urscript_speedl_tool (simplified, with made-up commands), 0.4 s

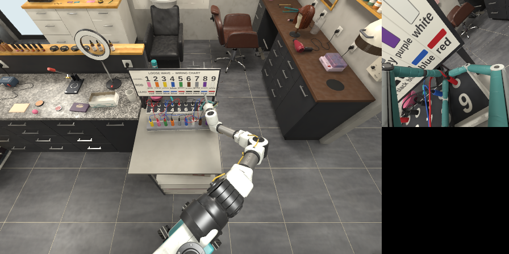R 118 1013 902, -6 40 92, 28 89 -37, 18, tips 0 -15 167, 13 8 168, -14 8 168. Base. Head -42 57. Camera 2043, 0 85 53, 100 0 0

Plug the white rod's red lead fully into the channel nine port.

speedl(in_tool([0.000, -0.001, -0.003, 0.00, 0.00, 0.00]), a=5)
rq_move(250)
set_thumb([0.000, 0.024, -0.002])
set_index([-0.015, -0.011, 0.000])
set_middle([0.015, -0.008, 0.000])
set_base([0.000, 0.000, 0.000])
set_head([0.00, 0.00])
